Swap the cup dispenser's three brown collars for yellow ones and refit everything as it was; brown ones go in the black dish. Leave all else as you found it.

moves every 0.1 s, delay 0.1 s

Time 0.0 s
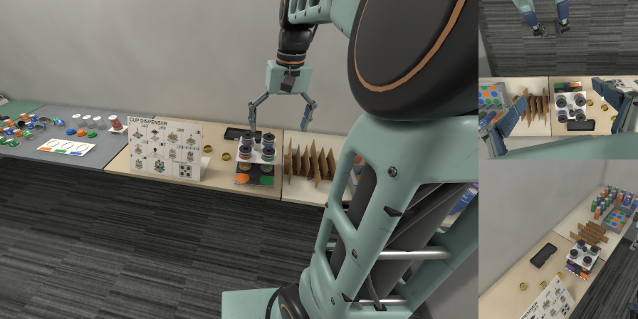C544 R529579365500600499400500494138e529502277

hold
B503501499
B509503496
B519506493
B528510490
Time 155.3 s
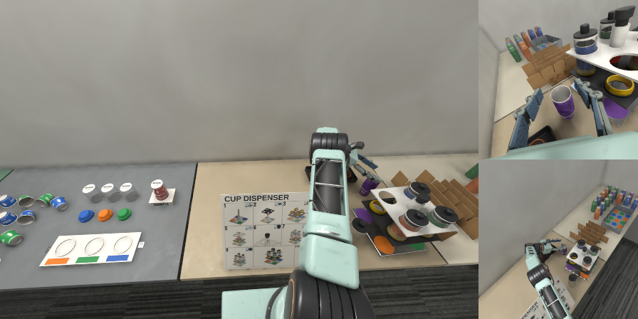C544 R653655390585542468465500406076e560581345

R507516497
R504512498
R502507498
hold
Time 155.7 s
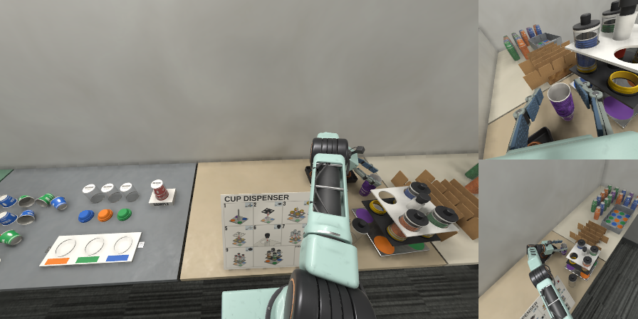C544 R655661389585542468465499407076e562585345

hold
R500500500500500500471
hold
hold
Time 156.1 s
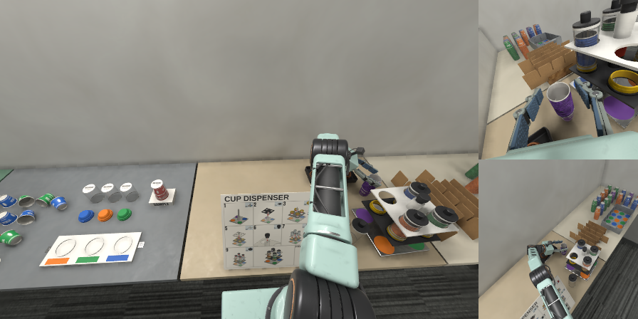C544 R656661389585542468465500406074e562586345

hold
hold
hold
hold
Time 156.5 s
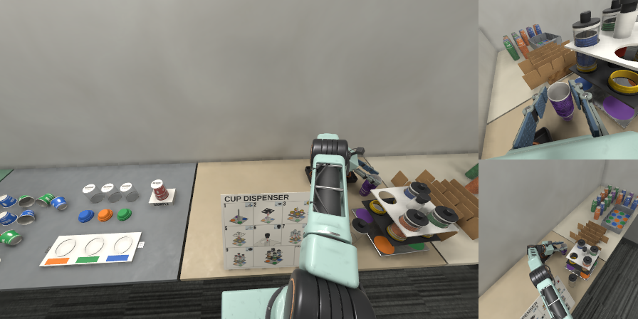C544 R656661389585542468465499406051e562586345

hold
R500489500
R500476500e493481501
R499461499501501500500e494471500
R498452497501503500500
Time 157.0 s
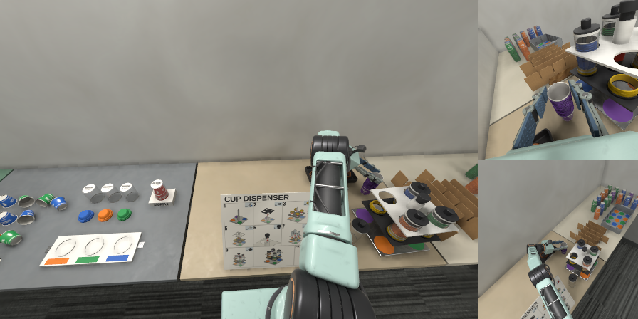C544 R656656389585542468465500406051e561581345

R496446494500505501500
R494446491500506501500
R492448486500506500500
R490450481500507500500
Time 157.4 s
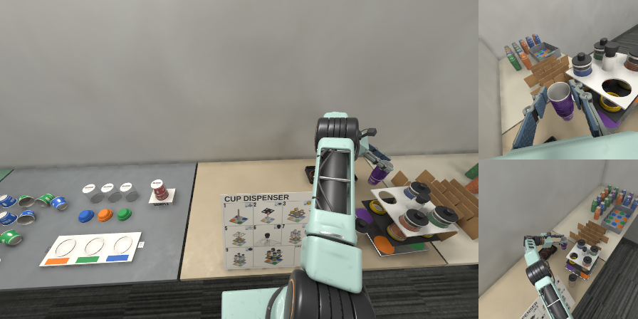C544 R654637387583543464461500408051e560566342

R487454474500508500500
R485459467499510500500
R484470458499511500500
R485483453499512500500
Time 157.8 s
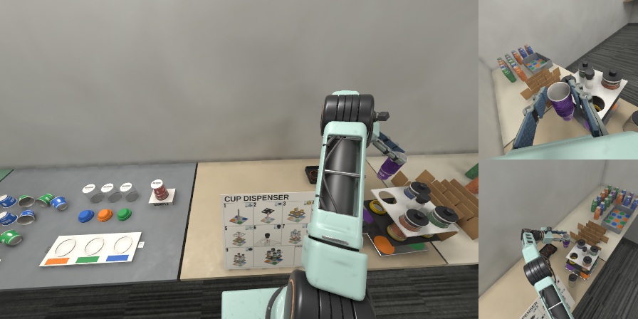C544 R649614376578544455450500413051e556549336

R488498455499511499500
R491511463499510499500
R495517477499507500500
R499515490500504500500
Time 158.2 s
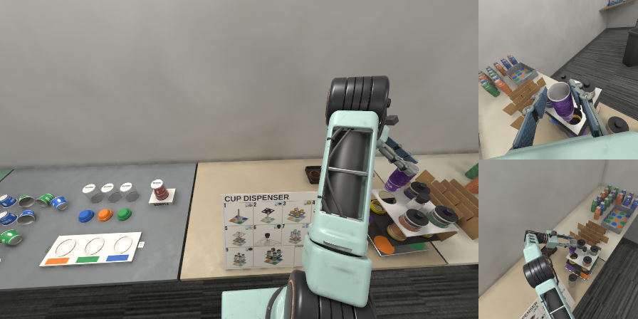C544 R643612358571542444438500422051e554540331

R500510497
hold
hold
hold
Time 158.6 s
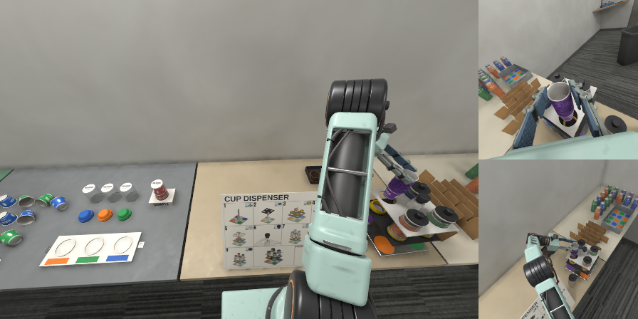C544 R643616355569542441435500424051e555541332

R501509501499500500500
R501519501
R501531501499500500500
R500538501e501522512
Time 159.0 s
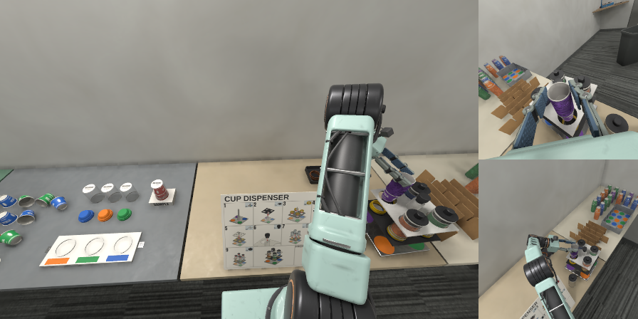C544 R643622355569542440435499424051e556544333

R500541501e501524513
R500539501
R500532500
R500524500
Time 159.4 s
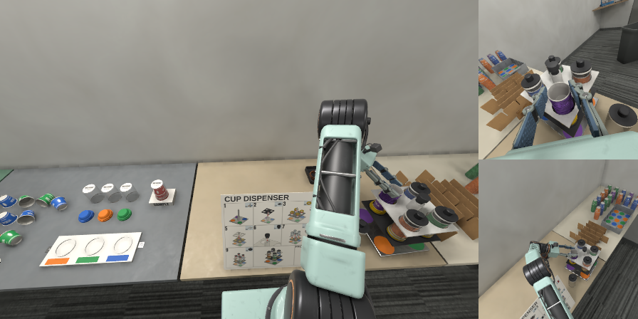C544 R643639355569541440435499424051e557554339

R500516500
R500511500
R500506500
hold
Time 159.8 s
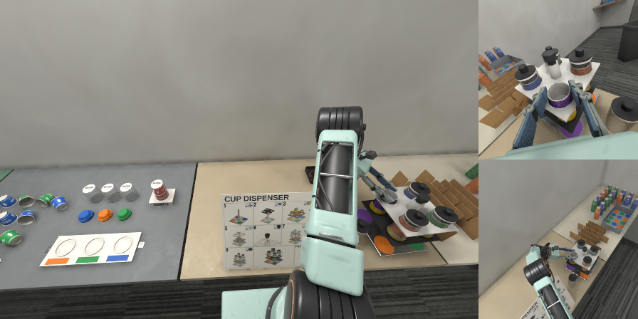C544 R643645355569542440435499424051e558559341

hold
R500500500500500501517
hold
R500500500
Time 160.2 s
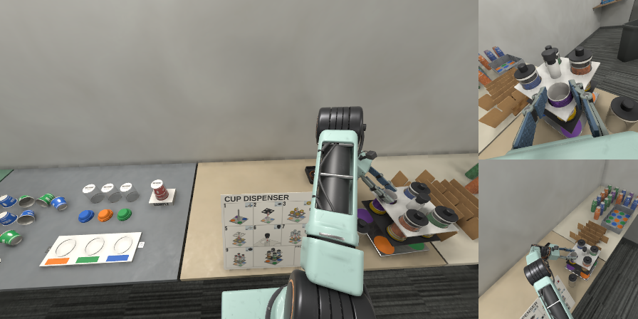C544 R643645355568542440435499424057e558560341

hold
hold
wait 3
R497493503500500499500
R492485506501500499514
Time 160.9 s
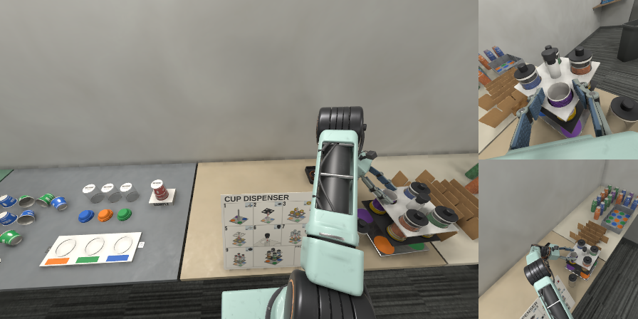C544 R643645355568542440435499424068e558560341

R484478509501502499500
R477477509500504500500
R468484504499507500500
R460493495499511499500
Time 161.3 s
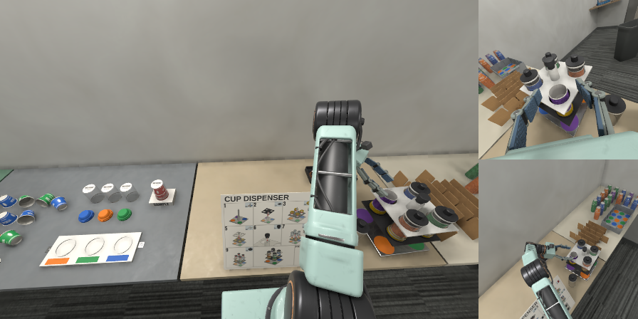C544 R635636359566542438432500427082e554555340

R457505485499513499500
R460514477499513500500
R468522471499512500500
R475526468500511500500
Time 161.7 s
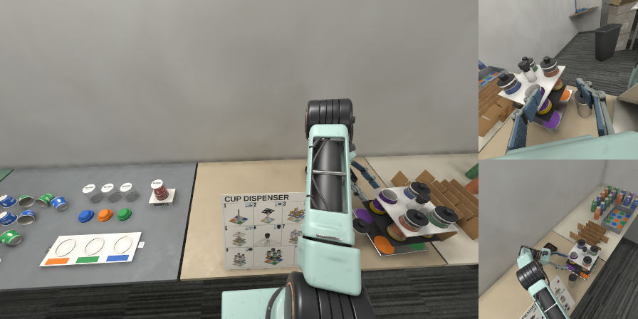C544 R618639352555541427420500440082e550555341

R483527470500509501500
R491525476501507501500
R497520483501505501500
R500513490501503501500
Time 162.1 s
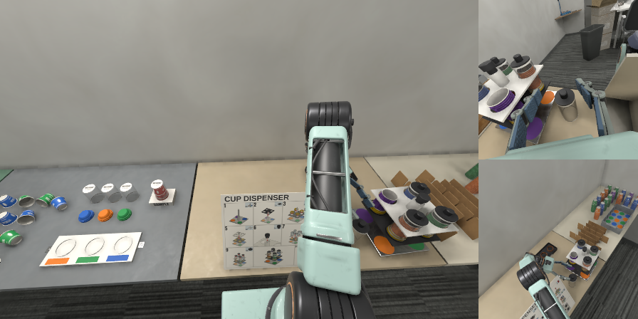C544 R612650340546541421414500449082e550557342

R500507497
hold
R500500500
hold
R501501499
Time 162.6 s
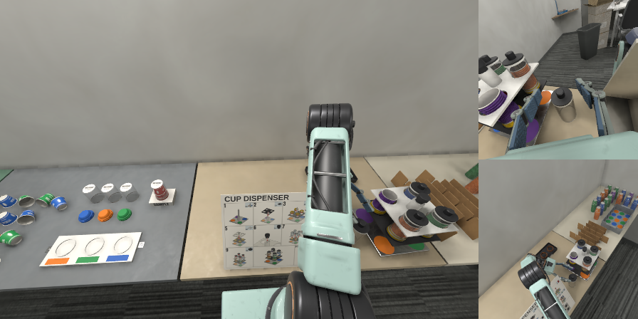C544 R611653338545542421413500451082e552558342

R503505496
R504510493
R505518492
R504525493
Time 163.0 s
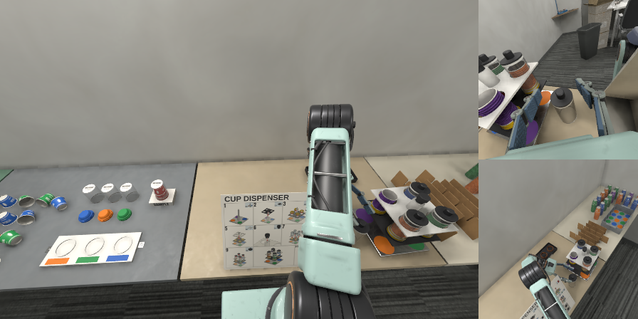C544 R612655337545542421413500451082e552559342

R503527495
R502525497
R501520498
R501513498
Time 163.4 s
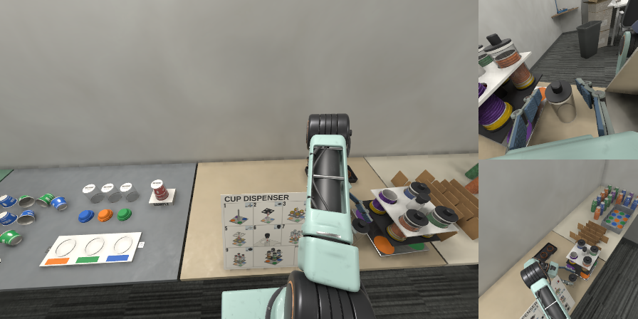C544 R614665334544542421413500451082e554567344

R500506499
hold
hold
R500500500501500500471
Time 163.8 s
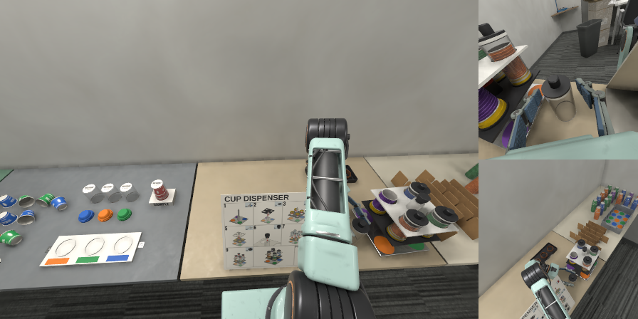C544 R614669334545542421413500451082e555569345

hold
hold
hold
hold
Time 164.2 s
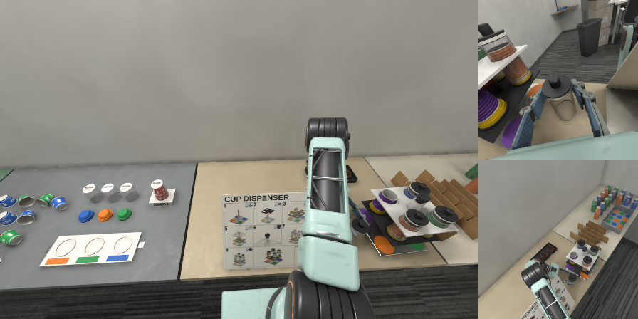C544 R614669334545542421413500451059e555569344

hold
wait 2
R500491500
R500479501
R501466502500502500500
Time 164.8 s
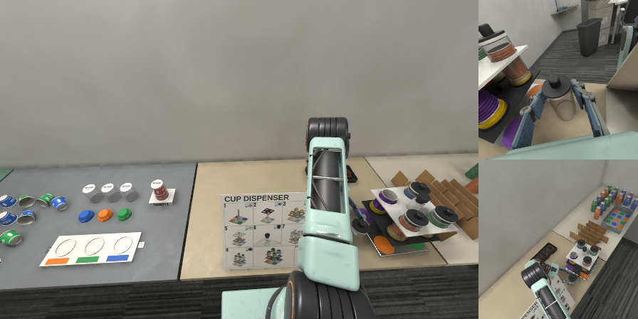C544 R614668333545542421413500451058e554568344

R502456504499504500500
R504451507499504500500
R506449510
R508451512500500500500
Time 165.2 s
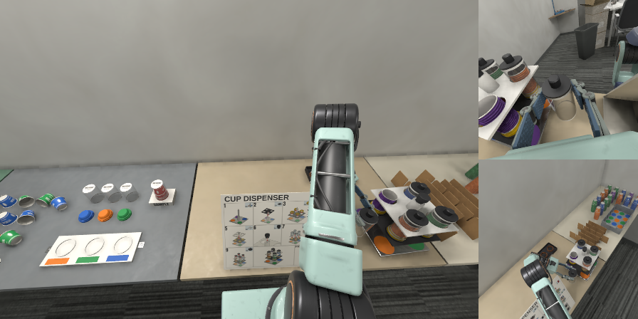C544 R615650336542543420411500454058e554556340

R511452515500497500500
R514452517500495500500
R517455519500492500500
R523459520500490500500
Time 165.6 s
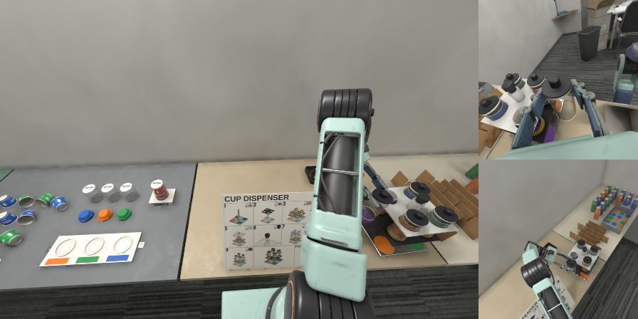C544 R620629342544544421413500451058e554546336

R529465521500488500500
R535476520499486499500
R538488518499484499500
R534503513499485499500
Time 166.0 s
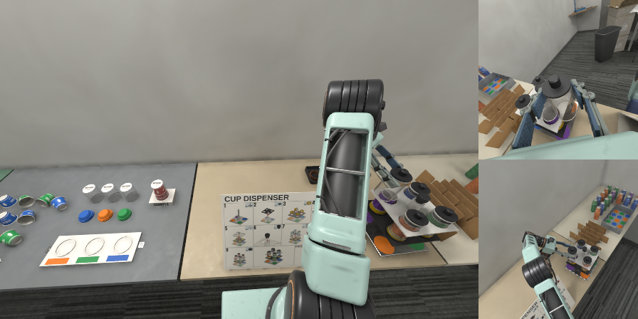C544 R632614351556544430422499437058e554542333

R527514509500488499500
R516518505500493499500
R506516502500496499500
R500509500
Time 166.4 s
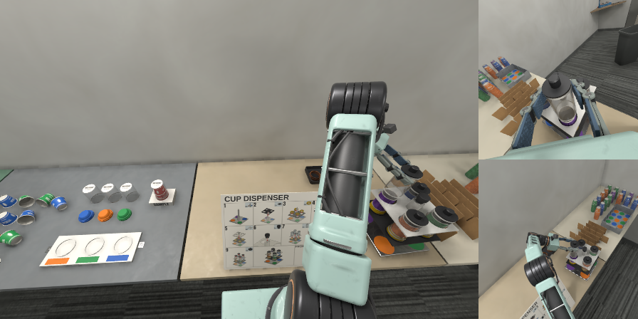C544 R643618355568543440434500425058e556543333

R499503499
hold
hold
hold
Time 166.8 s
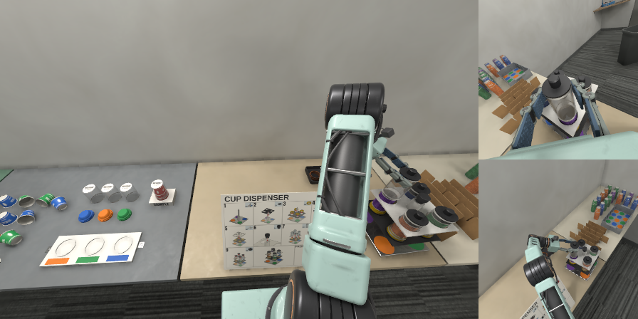C544 R643620355569542441435500424058e556544333

hold
R499501501501500500500
R499503501
R499505500
R500506500
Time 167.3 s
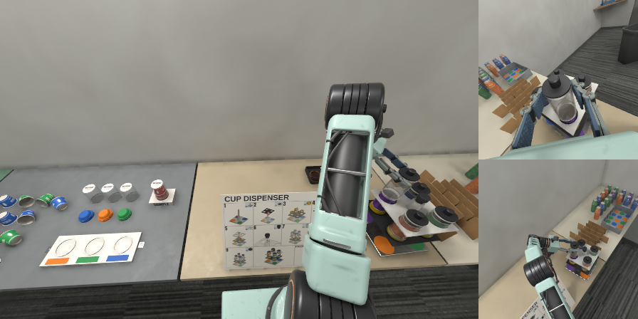C544 R643621355569543442435501424058e556544333

R500506500
R500505500
R500505499
R501505499
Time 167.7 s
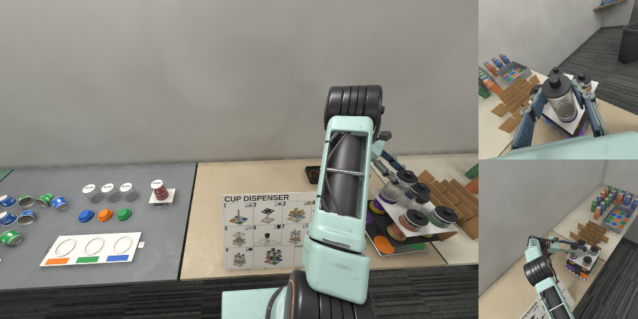C544 R643624355569543442435501424058e556545334

R501505499
R500506500
R500506500
R500506500
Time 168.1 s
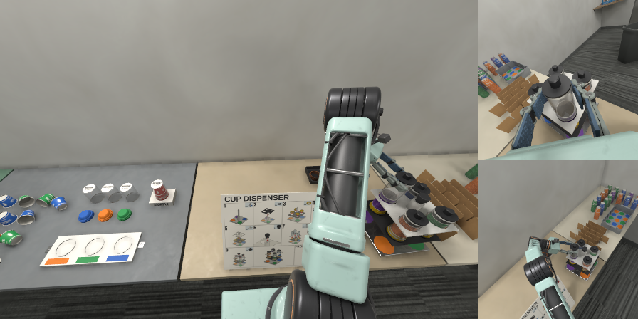C544 R643626355569543442435501424058e556546335

R500505500
hold
hold
hold
R500508500
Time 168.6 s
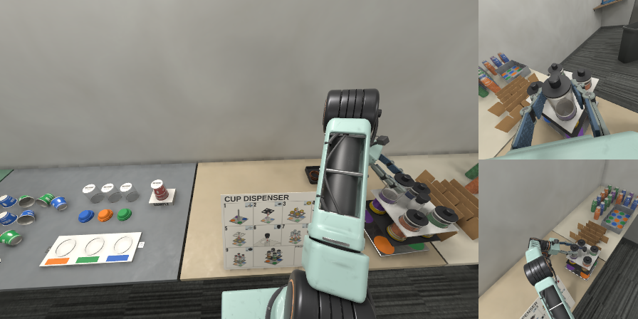C544 R643628355569543442435501424058e556547335

R500517500
R500524501
R500526501
R500522501
